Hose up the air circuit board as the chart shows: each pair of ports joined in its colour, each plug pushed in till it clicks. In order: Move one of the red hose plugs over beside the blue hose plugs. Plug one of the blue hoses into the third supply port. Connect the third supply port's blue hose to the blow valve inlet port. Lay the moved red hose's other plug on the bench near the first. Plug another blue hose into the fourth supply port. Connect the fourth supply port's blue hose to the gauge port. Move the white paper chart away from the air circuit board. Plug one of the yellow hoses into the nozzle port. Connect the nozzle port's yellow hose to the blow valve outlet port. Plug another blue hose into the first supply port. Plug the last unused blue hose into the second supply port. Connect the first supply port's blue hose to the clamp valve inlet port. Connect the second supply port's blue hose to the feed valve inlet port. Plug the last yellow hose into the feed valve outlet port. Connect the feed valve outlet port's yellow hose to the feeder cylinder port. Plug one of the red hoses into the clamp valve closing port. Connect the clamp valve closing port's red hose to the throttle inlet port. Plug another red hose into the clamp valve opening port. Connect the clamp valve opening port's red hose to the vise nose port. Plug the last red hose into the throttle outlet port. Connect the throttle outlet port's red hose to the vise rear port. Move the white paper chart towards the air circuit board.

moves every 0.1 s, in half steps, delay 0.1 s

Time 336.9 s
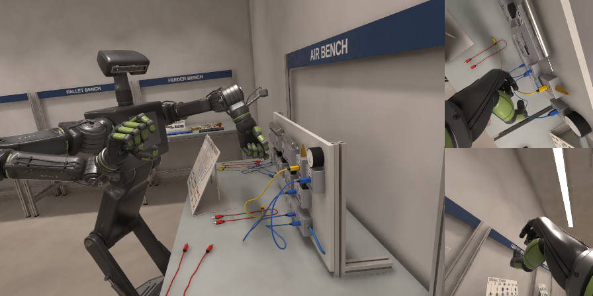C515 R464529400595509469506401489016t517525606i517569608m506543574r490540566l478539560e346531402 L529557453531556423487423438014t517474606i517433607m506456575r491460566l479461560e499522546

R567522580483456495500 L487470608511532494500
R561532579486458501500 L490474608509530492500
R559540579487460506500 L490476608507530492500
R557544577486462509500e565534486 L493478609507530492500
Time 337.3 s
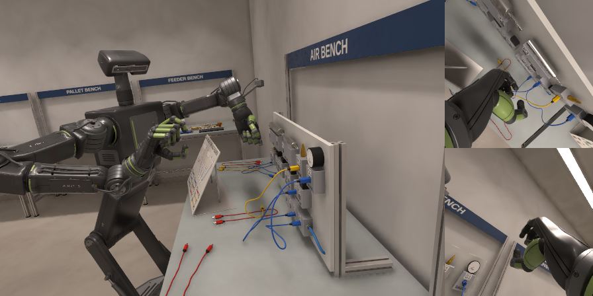C515 R478536418600507499507400502016t517525606i517569608m506543574r490540566l478539560e359540397 L526552475517560422469428438014t517474606i517433607m506456575r491460566l479461560e503520570

R555548577486464511500e566532490 L496480609507528492500
R556550576489466514500e565528491 L499480609505528491500
R555556574490470519500 L499482609504528492500
R554554572488472520500 L497480608504528492500
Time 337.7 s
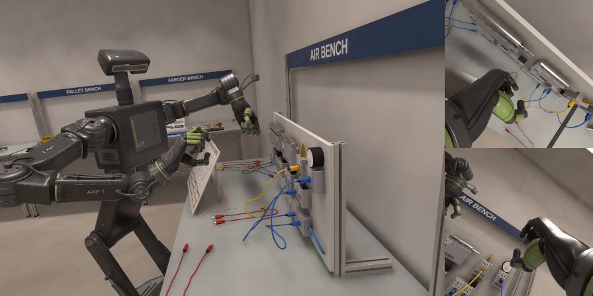C515 R491548434596519523516402514016t517525606i517569608m506543574r490540566l478539560e373547395 L525549498506562422452433444014t517474606i517433607m506456575r491460566l479461560e501520594

R551558572486476521500 L497480608504526489500
R551562569486478524500 L499480607504526489500
R551562567487480526500 L502482607502526490500
R551564567487482529500 L502482607502528490500
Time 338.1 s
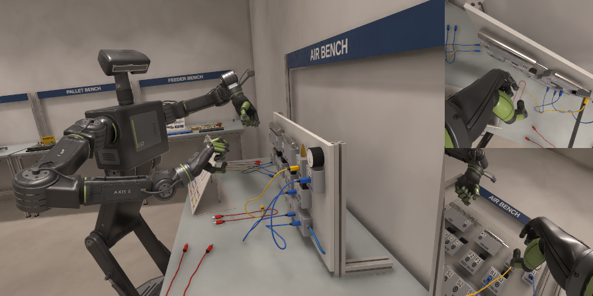C515 R502563450586537536529408527017t517525606i517569608m506543574r490540566l478539560e388551396 L525545521496564423436439453014t517474606i517433607m506456575r491460566l479461560e491524616

R550564568486484530500 L502484607502528490500
R549566566486484530500 L503484606501526489500
R547568565484488531500 L503482606501526489500
R547570565482490532500 L505482604501526489500
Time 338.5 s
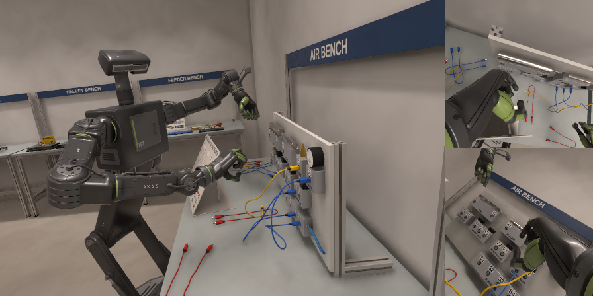C515 R513578464570559540544420540017t517525606i517569608m506543574r490540566l478539560e405551400 L526542544486565426423445466014t517474606i517433607m506456575r491460566l479461560e478528633

R544572564482492535500 L505482604500526487500
R543572566481494536500 L506480603501528486500
R540572568479498538500 L506480603501528486500
R537572571480502539500 L508480602500528484500
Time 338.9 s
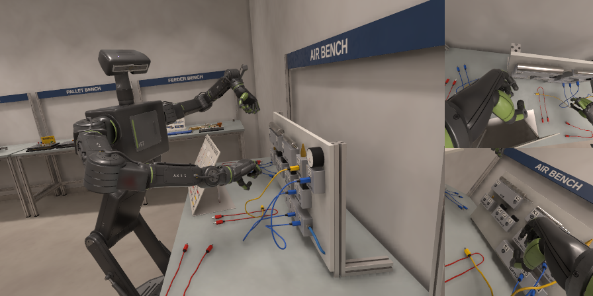C515 R522596478549580533561441552017t517525606i517569608m506543574r490540566l478539560e426547409 L528538567479568430413454482014t517474606i517433607m506456575r491460566l479461560e465531642

R531574570482510541500 L509482593500528484500
R527576568483518542500 L509482581501526486500
R518580560484528544500 L507486559501522489500
R512582552487534541500 L505490537500518490500
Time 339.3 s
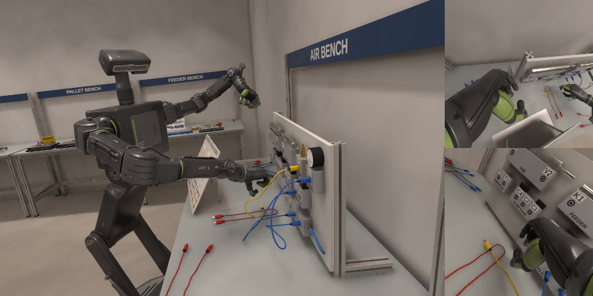C515 R528613492524596517582471549017t517525606i517569608m506543574r490540566l478539560e440554425 L530535586473570434407463498014t517474606i517433607m506456575r491460566l479461560e459532645

R506576539491536533500 L501492520499512493500
R501566527493534526500
R498550517495526517500 L496496498502502499500
R496534508498516510500
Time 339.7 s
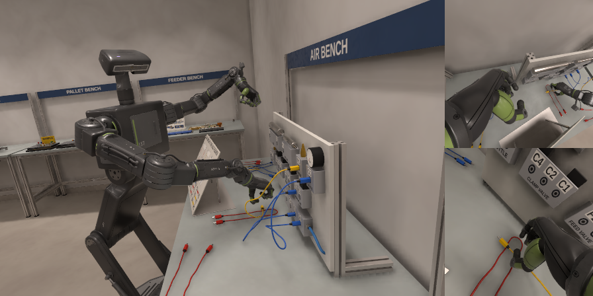C515 R528628499506599509595492530017t517525606i517569608m506543574r490540566l478539560e446563439 L530535588472571436406466504014t517474606i517433607m506456575r491460566l479461560e459532645

R497520503498508504500
R497510500
hold
hold
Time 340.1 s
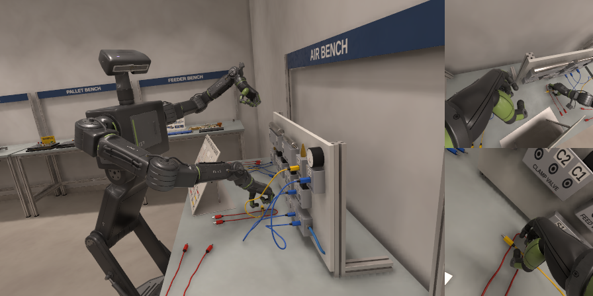C515 R528632499504600508596494526017t517525606i517569608m506543574r490540566l478539560e446565441 L530535588472571436406466504014t517474606i517433607m506456575r491460566l479461560e459532645

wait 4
R497498497 L496496495
R498498494 L495496494
hold
hold
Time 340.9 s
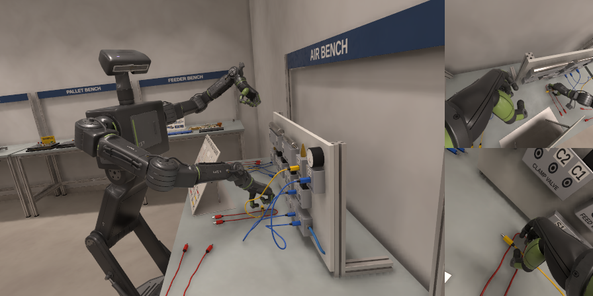C515 R528632499504600508596494526017t517525606i517569608m506543574r490540566l478539560e446565440 L530535588472571436406466504014t517474606i517433607m506456575r491460566l479461560e460531645

R497498500
hold
R499502514500502500500
R501512536500504503500
R501518546501504504500e520508550
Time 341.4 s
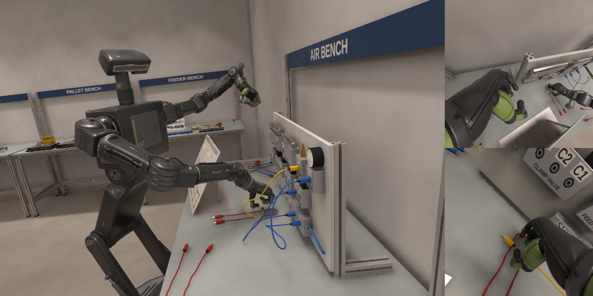C515 R528633502503600508597495525017t517525606i517569608m506543574r490540566l478539560e447566444 L530535587472571436406466504014t517474606i517433607m506456575r491460566l479461560e460531645

R502520537500504503500
R499518518498504501500
R497516503
R497510490
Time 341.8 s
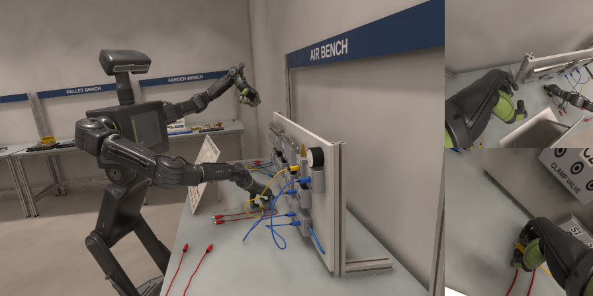C515 R529638507502600507597497523017t517525606i517569608m506543574r490540566l478539560e449568450 L530535588472571436406466504014t517474606i517433607m506456575r491460566l479461560e460532645

R496504483
R496502483
R497506490 L497498500
R498508494
